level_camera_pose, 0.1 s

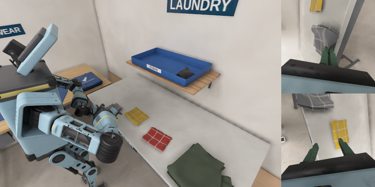R -216 748 721, 27 79 55, 63 -58 52, 66. L -371 827 869, 63 60 50, -46 80 -38, 4. Base. Camera 860, -3 59 80, 100 6 0
R446687430527579555563442552066 L407707467563560550454580462004 B500500500

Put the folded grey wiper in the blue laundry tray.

L405709466562560550454580462006
